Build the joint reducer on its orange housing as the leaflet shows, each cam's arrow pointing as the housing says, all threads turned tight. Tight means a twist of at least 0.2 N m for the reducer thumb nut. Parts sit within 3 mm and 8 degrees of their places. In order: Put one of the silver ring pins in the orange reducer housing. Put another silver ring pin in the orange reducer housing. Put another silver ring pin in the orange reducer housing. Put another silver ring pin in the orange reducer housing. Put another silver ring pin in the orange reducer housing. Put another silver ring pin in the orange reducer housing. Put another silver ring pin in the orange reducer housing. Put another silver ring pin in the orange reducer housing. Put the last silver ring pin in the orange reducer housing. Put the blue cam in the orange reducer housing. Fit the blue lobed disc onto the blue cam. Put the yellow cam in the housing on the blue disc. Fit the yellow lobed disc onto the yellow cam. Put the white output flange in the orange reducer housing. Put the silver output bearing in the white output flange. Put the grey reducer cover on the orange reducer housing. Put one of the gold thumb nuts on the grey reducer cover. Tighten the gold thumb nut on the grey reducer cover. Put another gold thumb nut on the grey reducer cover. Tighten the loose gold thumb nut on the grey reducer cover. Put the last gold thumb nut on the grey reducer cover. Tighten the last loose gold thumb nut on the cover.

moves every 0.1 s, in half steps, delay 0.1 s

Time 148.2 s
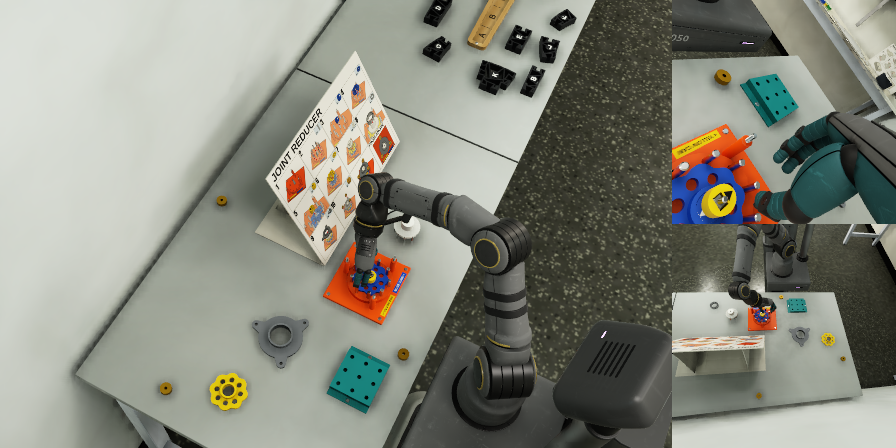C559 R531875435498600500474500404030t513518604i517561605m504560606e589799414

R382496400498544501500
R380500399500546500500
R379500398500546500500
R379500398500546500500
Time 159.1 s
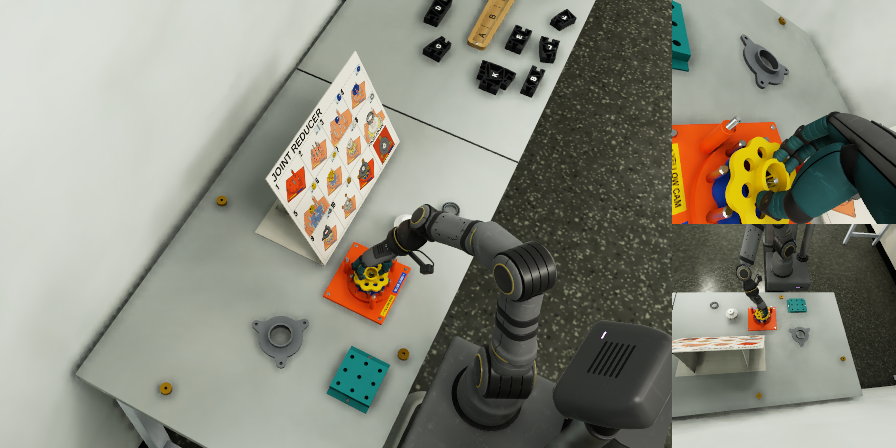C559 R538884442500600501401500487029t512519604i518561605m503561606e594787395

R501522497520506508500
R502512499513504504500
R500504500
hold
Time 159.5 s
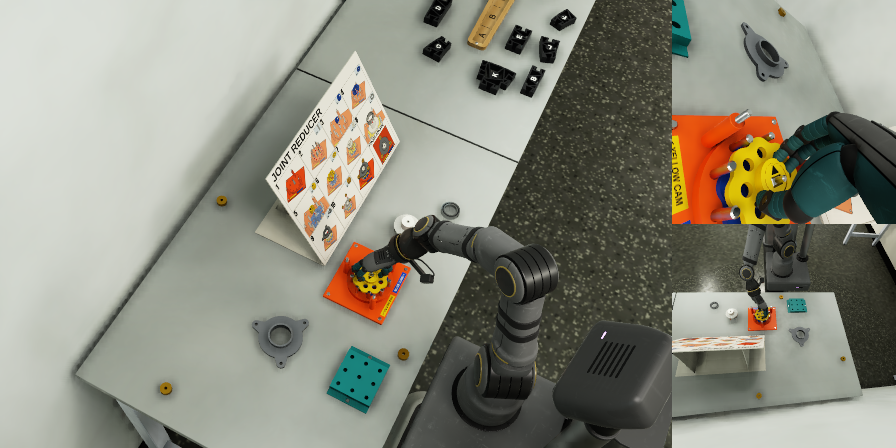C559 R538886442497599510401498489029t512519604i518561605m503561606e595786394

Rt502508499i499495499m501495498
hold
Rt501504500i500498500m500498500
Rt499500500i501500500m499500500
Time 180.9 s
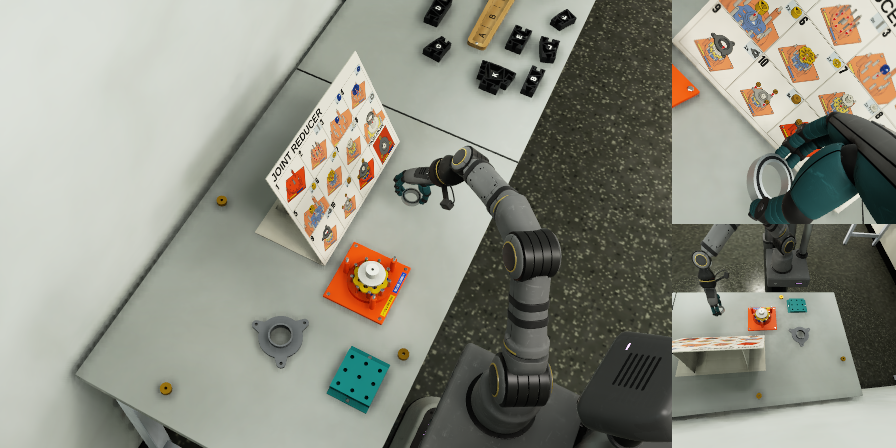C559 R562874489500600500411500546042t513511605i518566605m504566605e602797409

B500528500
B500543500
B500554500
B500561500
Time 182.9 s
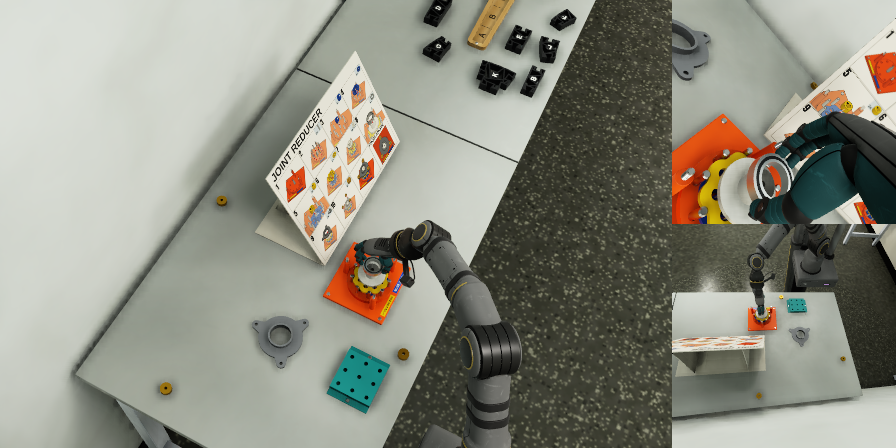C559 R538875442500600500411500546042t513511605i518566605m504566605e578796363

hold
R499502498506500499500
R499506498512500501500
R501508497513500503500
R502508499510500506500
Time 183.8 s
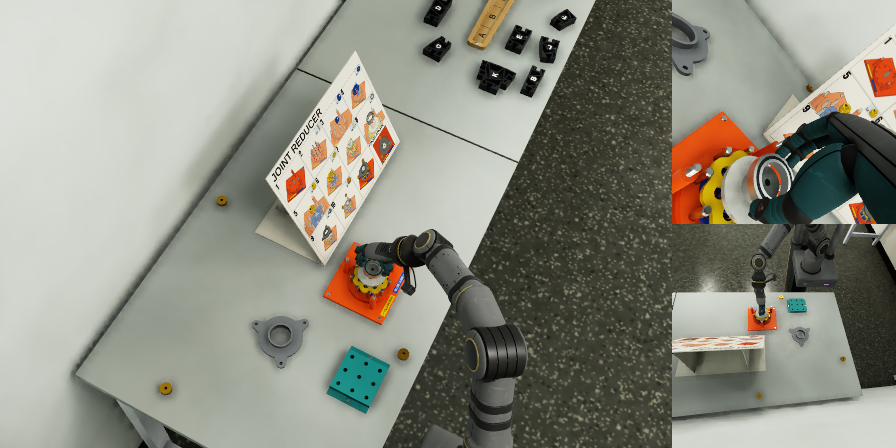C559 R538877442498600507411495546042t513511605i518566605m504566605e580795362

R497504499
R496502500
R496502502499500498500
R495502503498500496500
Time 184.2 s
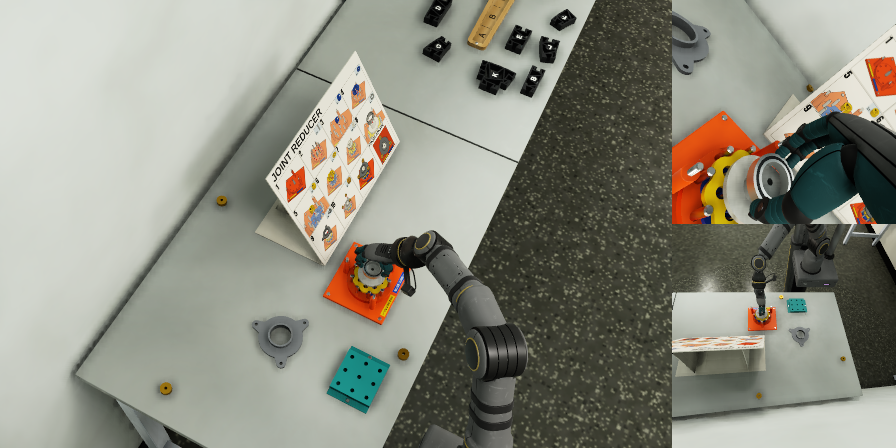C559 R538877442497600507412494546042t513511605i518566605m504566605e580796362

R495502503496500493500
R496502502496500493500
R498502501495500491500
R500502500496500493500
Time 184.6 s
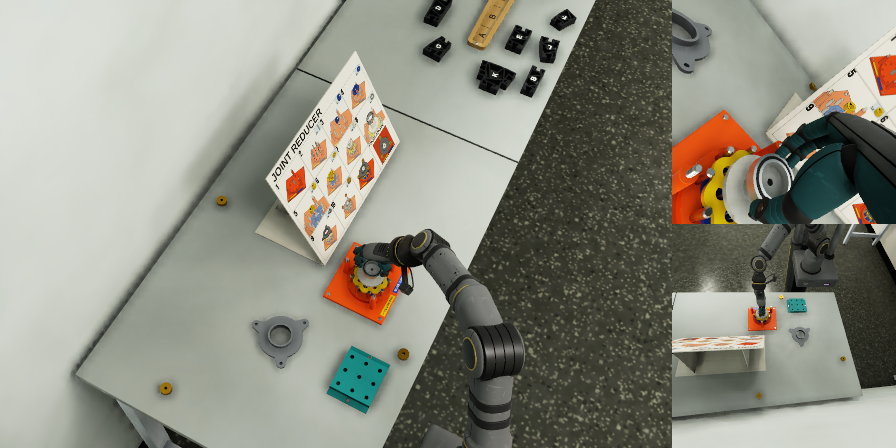C559 R538878442499600506411497546042t513511605i518566605m504566605e579796363

hold
hold
hold
hold
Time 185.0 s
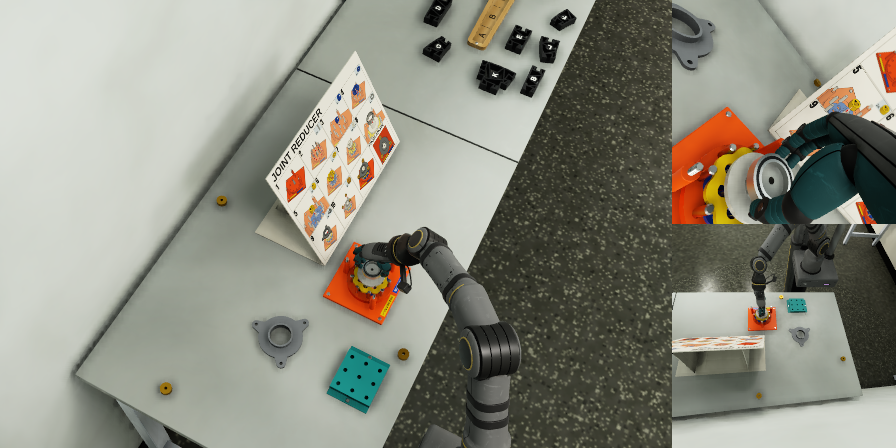C559 R538878442503600504411501546042t513511605i518566605m504566605e578796363

R498508501
R498516501
R497524499
R499524498
hold
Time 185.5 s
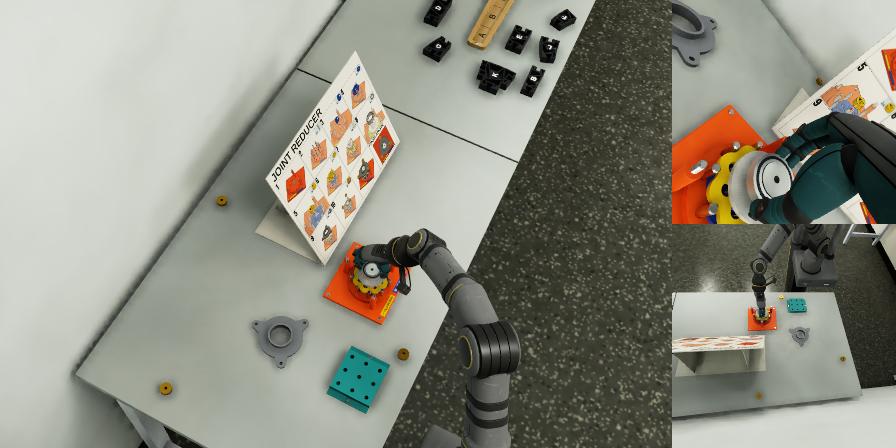C559 R538881442503600504411501546042t513511605i518566605m504566605e578797364

R500508500
hold
hold
hold
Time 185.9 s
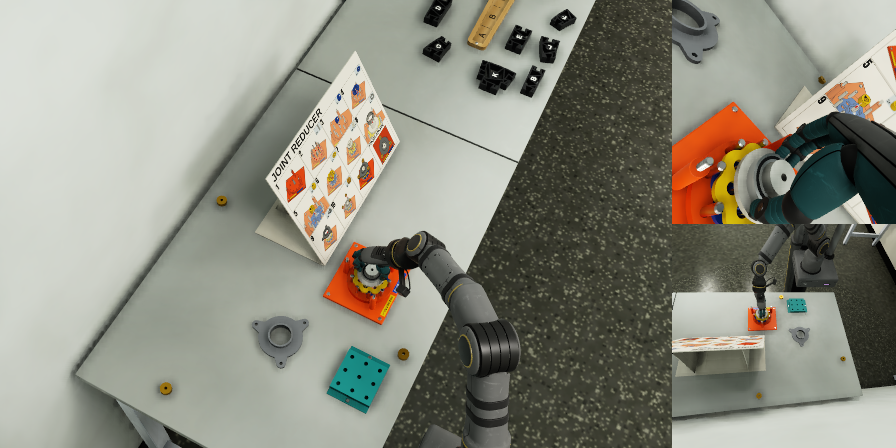C559 R538882442503600504411501546042t513511605i518566605m504566605e578798364

hold
hold
R500500500
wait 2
Rt500504500i500498500m500498500
Rt500499500i500499500m500499500
Ri500501500m500501500
R500500500t500499500i500502500m500502500
Rt500498500i500503500m500503500
Rt500497500i500503500m500503500
Rt500496500i500504500m500504500
Rt500498500
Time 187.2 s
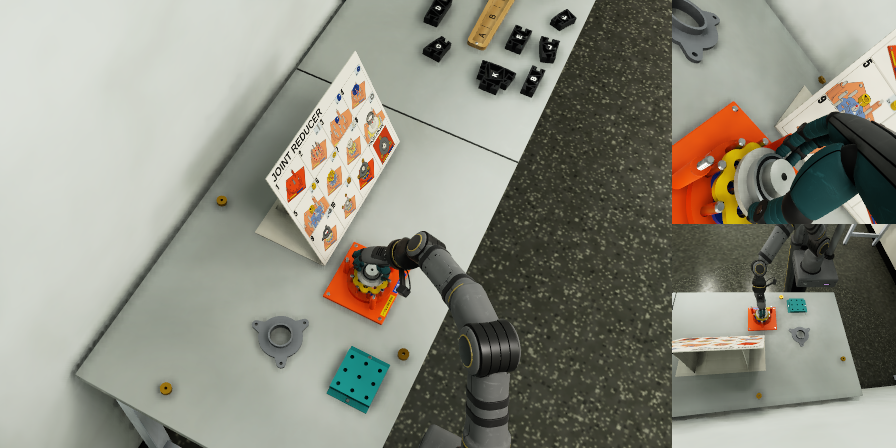C559 R538882442503600504411501546048t513508605i518569605m504569605e578798364

hold
Rm500501500
R500490500m500501500
R500476500
R493462495499498498500
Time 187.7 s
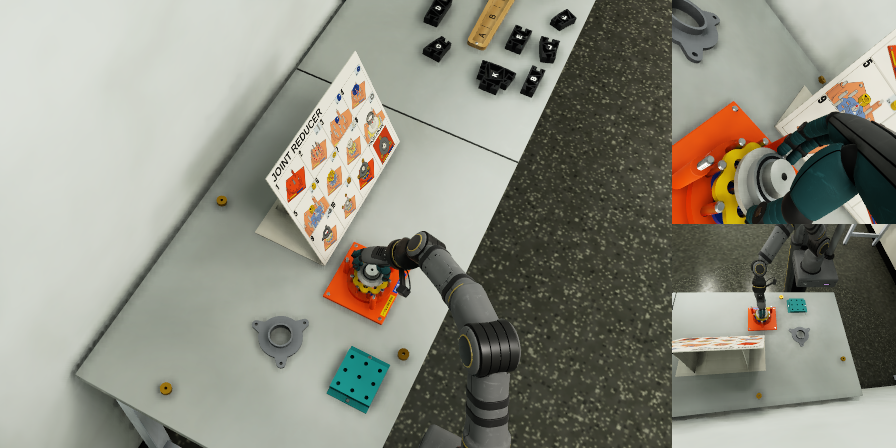C559 R538882442503600504411501546053t513506605i518572605m504572605e578797364

R479454486499492498500
R451460469499482498500
R419472447497468499500
R390486428496458502500
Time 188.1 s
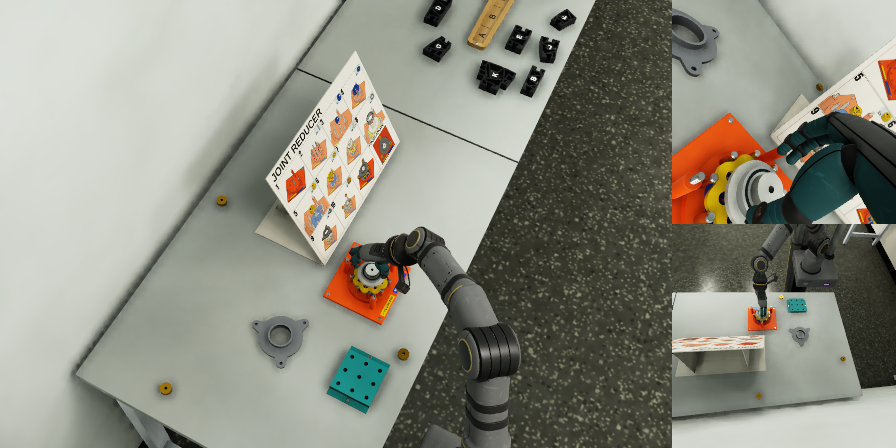C559 R535876440503600504410501543053t513506605i518572605m504572605e577795362

R374494416496450502500
R367498410496446502500
R365500409495446503500
R365500409495446503500
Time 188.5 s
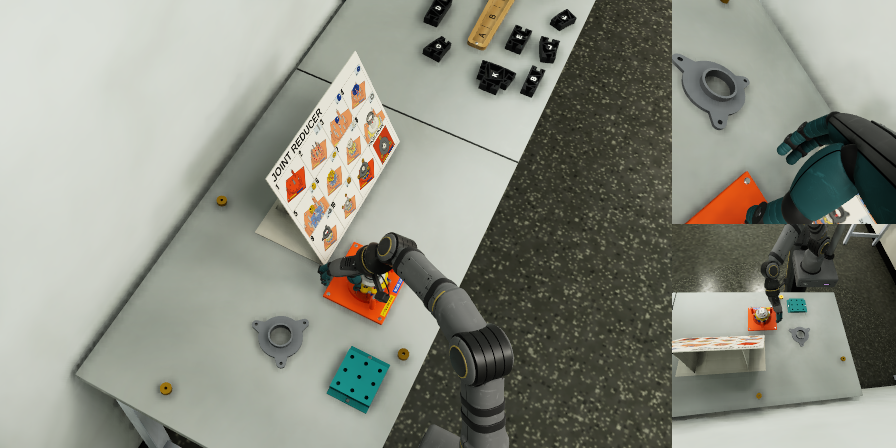C559 R517874429502600503402502520053t513506605i518572605m504572605e573795360

R365502409495446503500
R377514416496452502500
R399538432496460502500
R429554453498472501500
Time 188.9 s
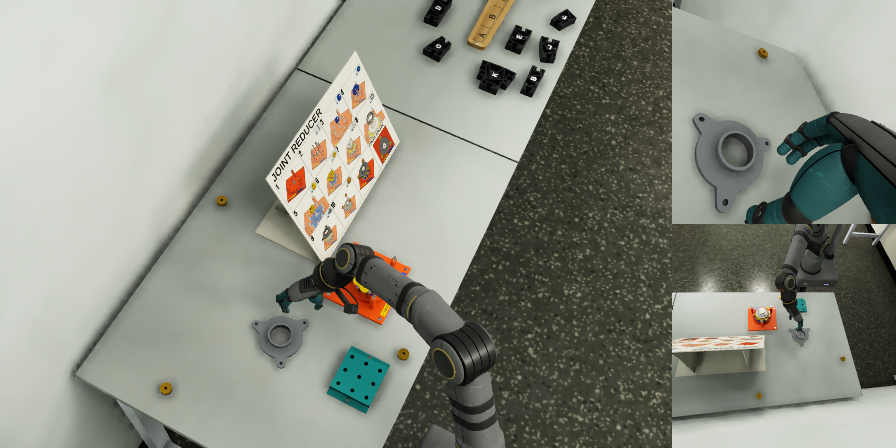C559 R496875415501600501400501491053t513506605i518572605m504572605e566798362

R460560473
R483548488
hold
hold
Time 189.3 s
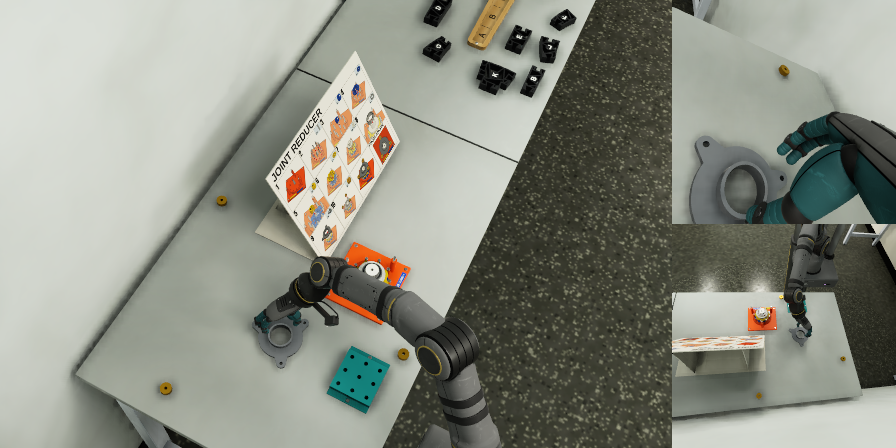C559 R487882409501600500402501479053t513506605i518572605m504572605e561803366

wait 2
R500500500
R500502500t500497500i500504500m500504500
R500514500t500493500i500508500m500508500
R502528499m500507500
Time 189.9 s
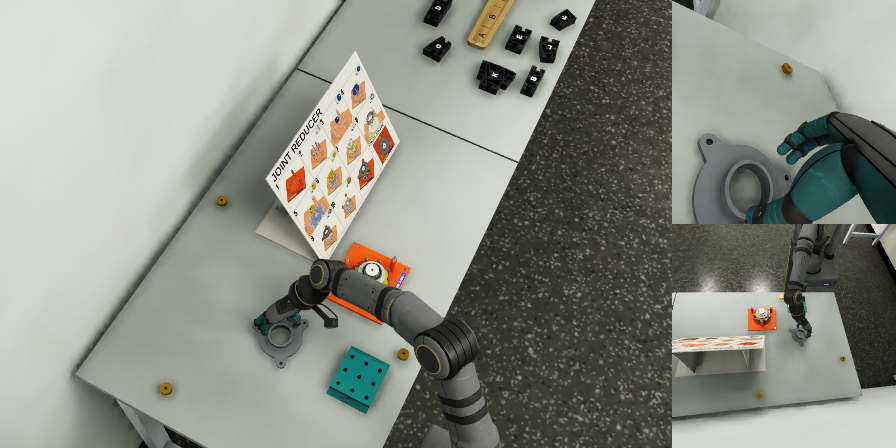C559 R487885408500600500402500479053t513506605i518572605m504572605e561804366

R502540499
R502544499
R500542500
R499538498
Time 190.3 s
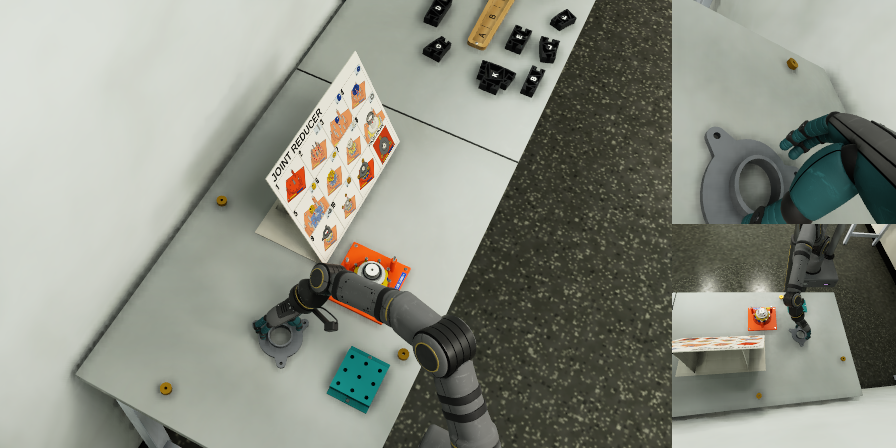C559 R487890408500600500402500479067t513499605i518579605m504580605e560806368

hold
R500514500
R500504500
hold
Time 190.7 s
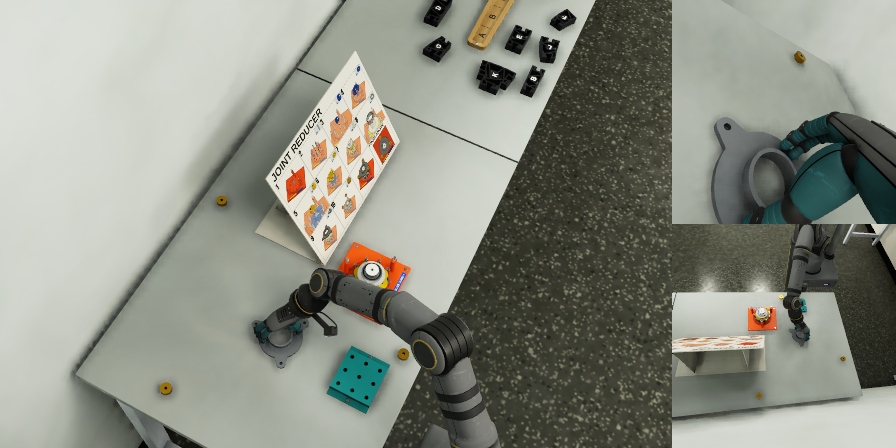C559 R487895408500600500402500479068t513499605i518579605m504580605e560808370

hold
Rt500501500i500496500m500497500
Rt500503500i500494500m500495500
Ri500494500
Rt500503500i500494500m500495500
Rt500503500i500494500m500495500
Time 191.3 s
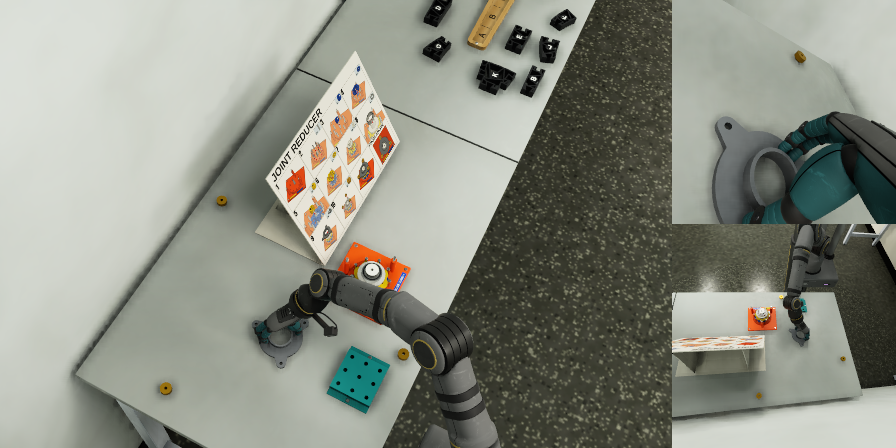C559 R487895408500600500402500479061t513502605i518574605m504576605e560808370

Ri500494500m500495500
Rt500503500i500495500m500495500
Ri500499500m500495500
Rt500498500m500495500
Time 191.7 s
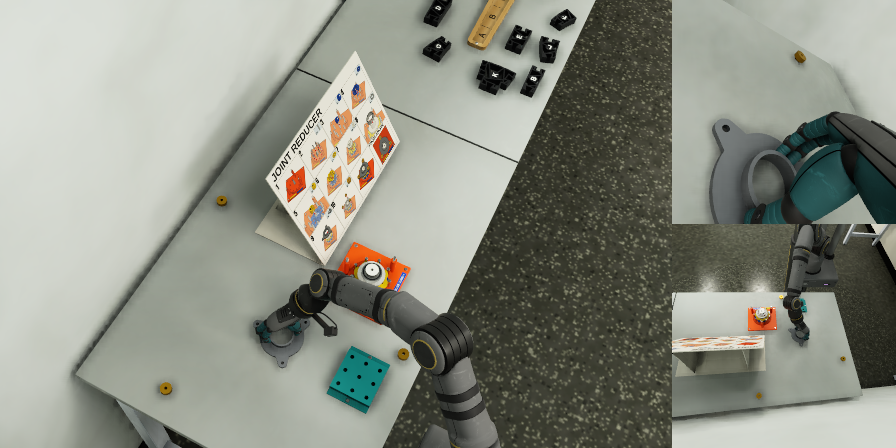C559 R487895408500600500402500479053t513504605i518569605m504571605e560808370

Rt500499500i500499500m500499500
Rt500505500i500496500
Rt500510500i500494500m500499500
Rm500499499
Rm500497499
R500498500i499494499
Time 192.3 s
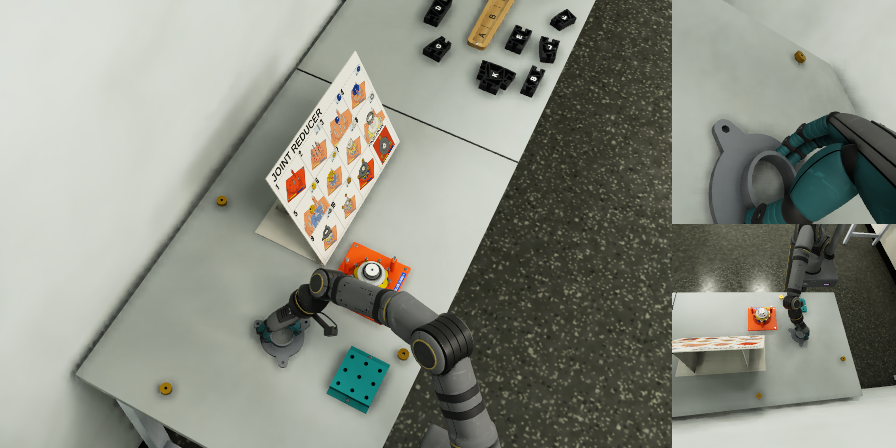C559 R487895408500600500402500479050t513504605i518567605m504568605e560808370

R500486500
R500468500
R500446500
R501428502
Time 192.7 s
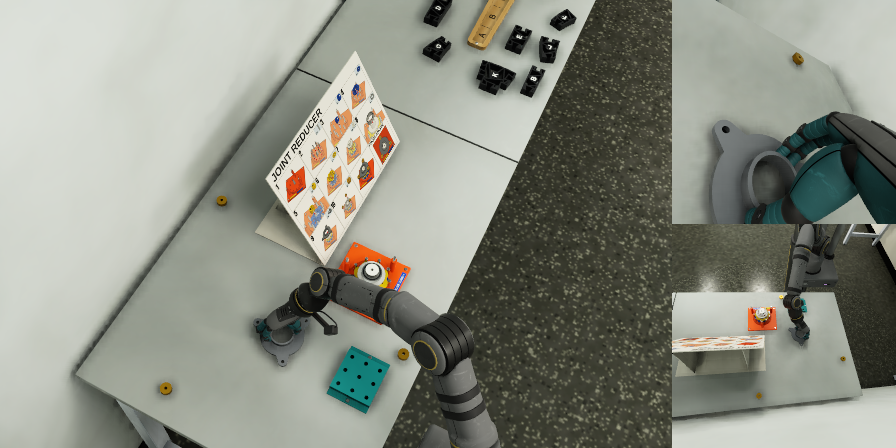C559 R487893408500600500402500479050t513504605i518567605m504568605e560807369

R505408506
R518400513
R548414532
R581440553
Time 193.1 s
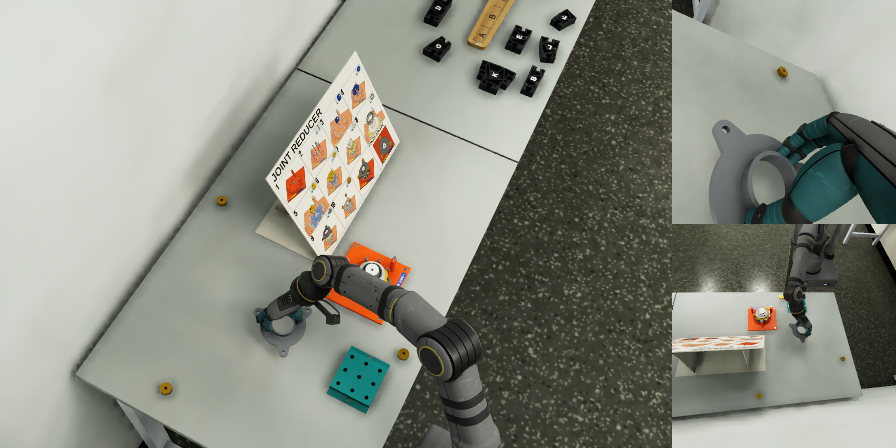C559 R488879409500600500402500479050t513504605i517567605m504568605e562802365

R606468572
R619486581
R626496584
R628498585
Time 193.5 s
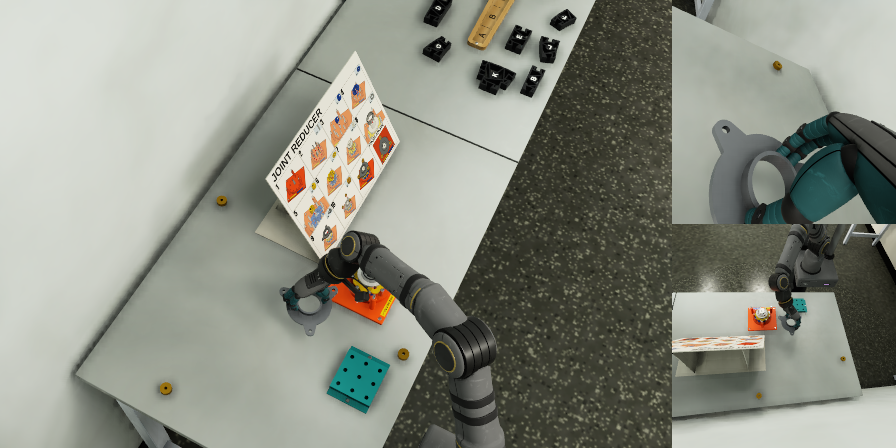C559 R504873420500600500402500479050t513504605i517567605m504568605e568800365

R628500585
R626500584
R616500578
R605500570
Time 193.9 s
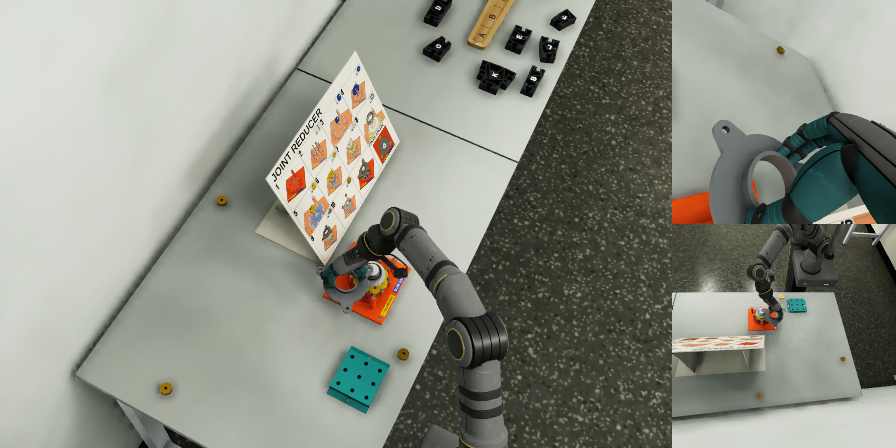C559 R524873433500600500402500479050t513504605i517567605m504568605e575804370

R581502553
R558502540
R533502521
hold
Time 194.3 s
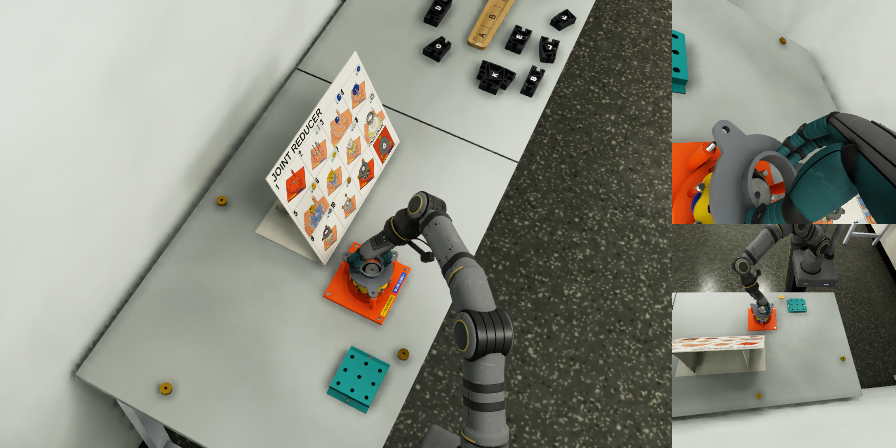C559 R537873441500600500402500479050t513504605i517567605m504568605e579809375

R504500504
hold
hold
hold
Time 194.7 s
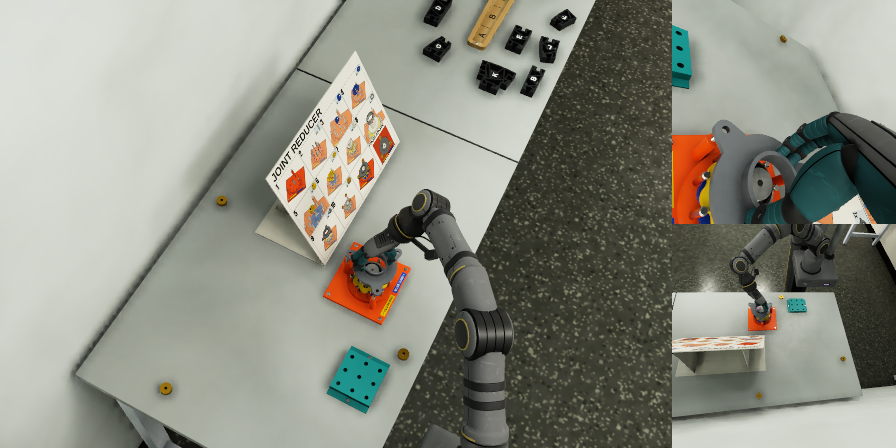C559 R539874442500600500402500479050t513504605i517567605m504568605e580810376

R494506496
R491512496497500499500
R491516496
R494516496
R497512499
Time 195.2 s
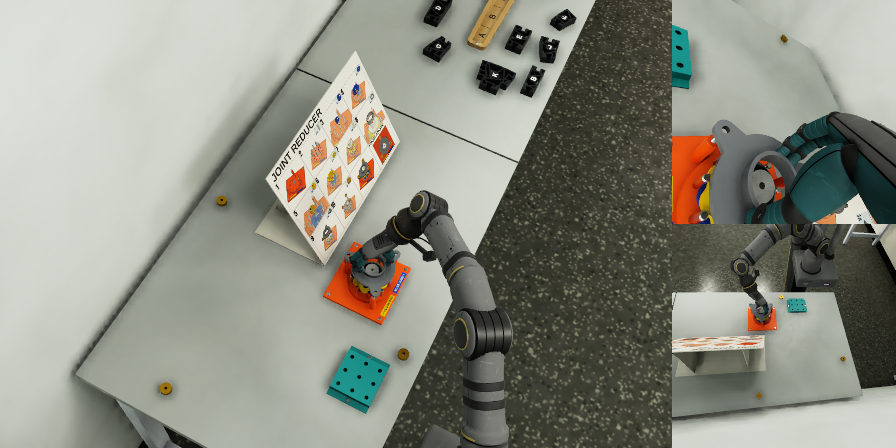C559 R538875442500600499402500479050t513504605i517567605m504568605e579811377

R499510498501500502500
R502510499503500505500
R504510498505500511500
R504510498505500511500
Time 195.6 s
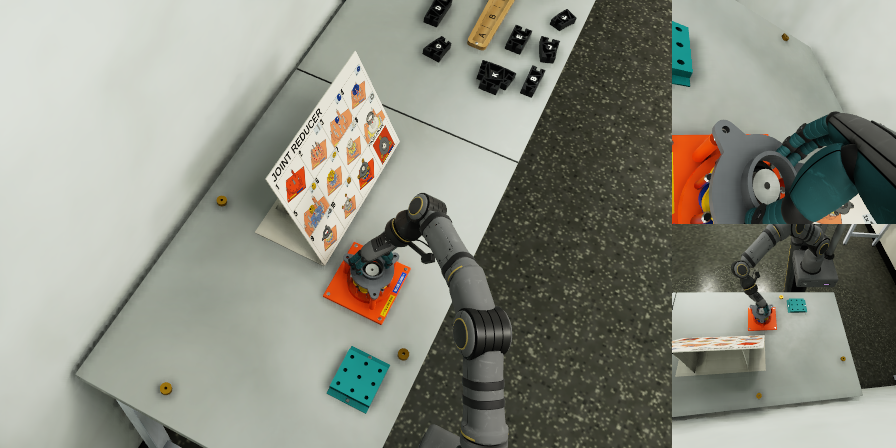C559 R537877442500600499402500479050t513504605i517567605m504568605e579811377

R502508499
hold
R497504499
R496502500499500498500
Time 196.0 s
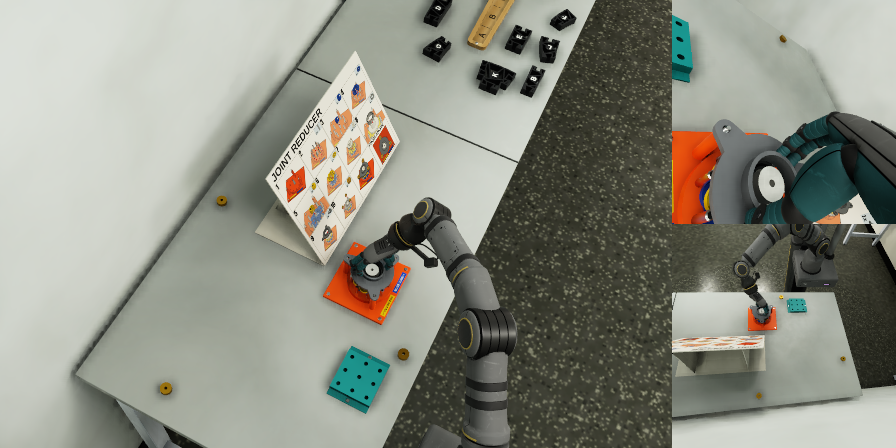C559 R538879442495600502402496479050t513504605i517567605m504568605e581810376

R494502501498500496500
R495500503497500495500
R496502502496500493500
R498502501496500493500
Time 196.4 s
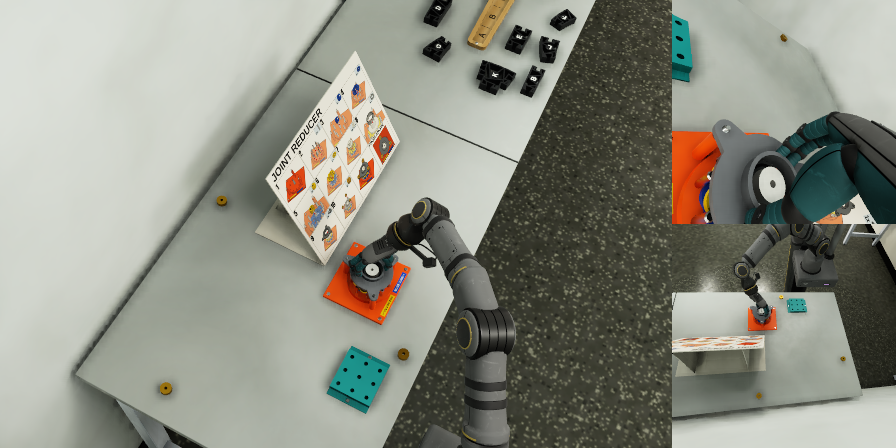C559 R537879442497600501402497479050t513504605i517567605m504568605e580811377

R500502500496500493500
R500502500
hold
hold
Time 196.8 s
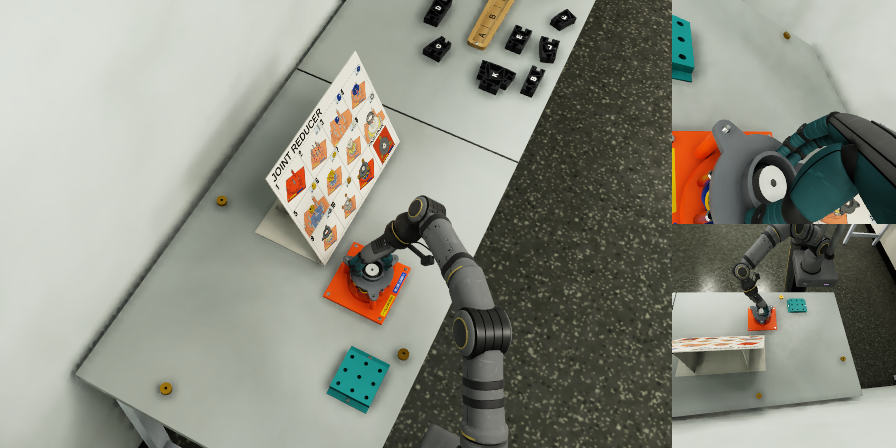C559 R537879442500600499402500479050t513504605i517567605m504568605e579812377

hold
R500504500
R500506500502500499500
R500508500
hold
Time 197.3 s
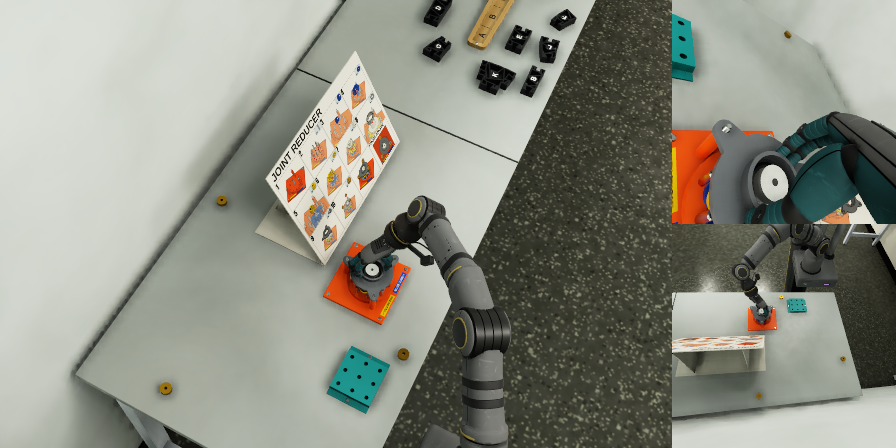C559 R537880442501600499402500479050t513504605i517567605m504568605e579812378

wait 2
Rt500504500i500497500m500499500
Rt499500500i500500501m500499500
Rt500499500i500501500m500501500
Rt500498500i500502500m500502500
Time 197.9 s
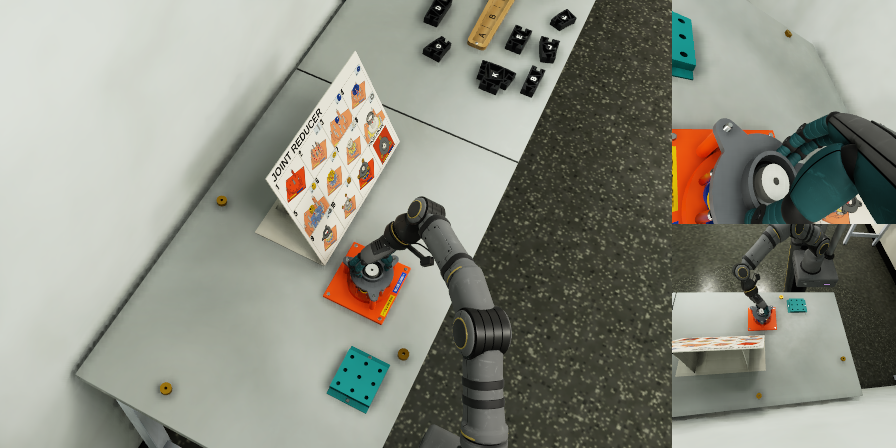C559 R537880442501600500402500479051t513503605i518567605m503568605e579812378

Rt500498500i500503500m500503500
Rt500497500i500503500m500503500
Rt500496500i500504500m500504500
Rt500498500i500505500m500505500
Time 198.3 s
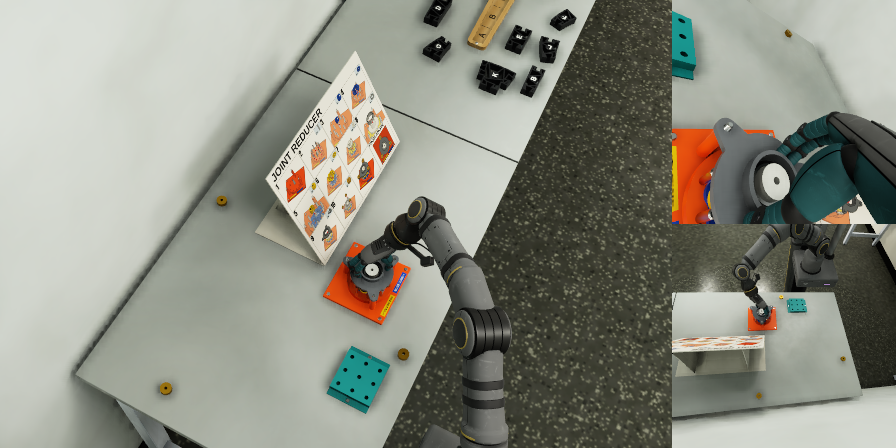C559 R537880442501600500402501479056t513501605i518569605m503570605e579812378

Rt500501500i500505500m500506500
Rt500503500i500503500m500506500
R497492499t500503500
R500478500m500503500
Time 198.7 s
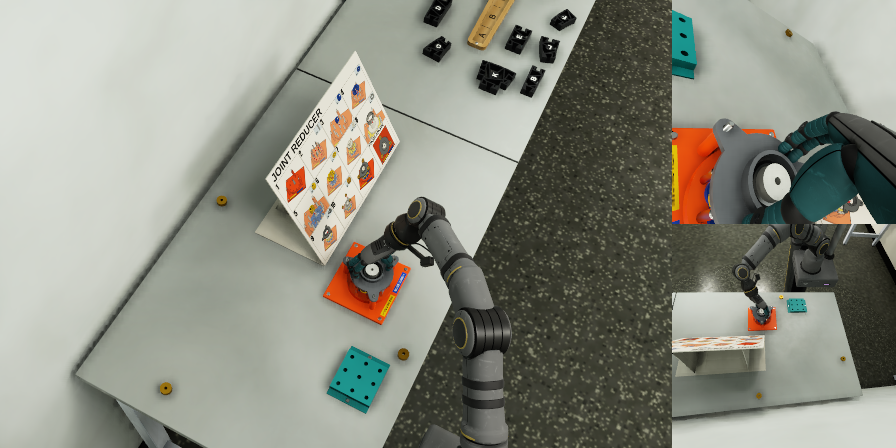C559 R537881442501600500402501479062t513500605i518575605m503576605e579812378

R504466489500494500500i500502500
R512462471500486500500m500499500
R526470440500472500500
R539482404500456500500
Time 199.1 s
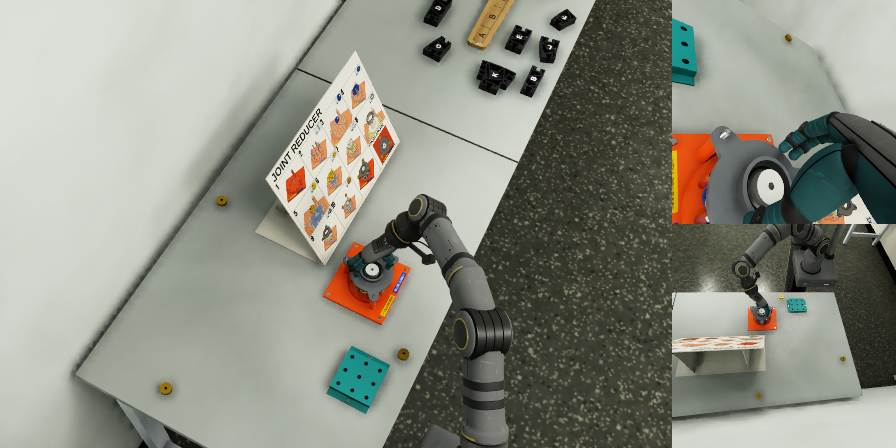C559 R538877441501600500403501477062t513502605i518576605m503578605e579810376

R552492377498444501500
R558496358498436501500
R562500352498432501500
R564502351498430501500
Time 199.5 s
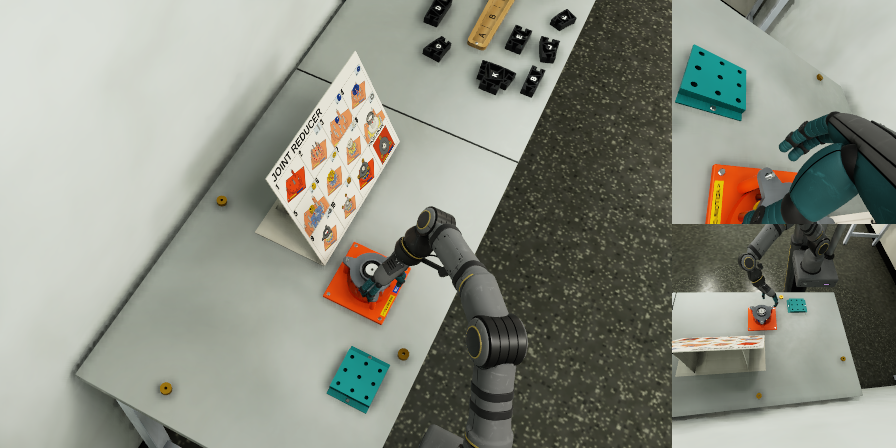C559 R545875424500600500412500453062t513502605i518577605m503577605e583801368

R556518366498438501500
R543544395498450501500
R527562430498468501500
R515564463497482499500
